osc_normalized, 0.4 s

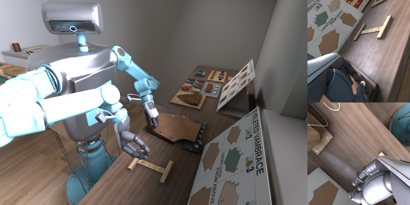R 528 -214 162, 94 0 -34, -34 0 -94, 12, tips 15 34 124, 21 60 125, 4 61 125. L 408 75 28, 0 0 -100, -88 48 0, 1, tips 18 -35 106, 19 -59 107, 7 -44 74. Base. Camera 717 -557 569, -37 79 -49, 90 43 1

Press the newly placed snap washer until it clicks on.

[0.000, 0.000, 0.000, 0.000, 0.000, 0.000, 0.76, 0.000, 0.000, 0.000, 0.000, 0.000, 0.000, 0.000, 0.000, 0.000, 0.001, -0.003, -0.012, 0.000, 0.000, 0.000, 1.00, 0.000, -0.008, -0.001, -0.004, 0.008, -0.005, -0.006, 0.001, 0.002, 0.000, 0.000, 0.000]
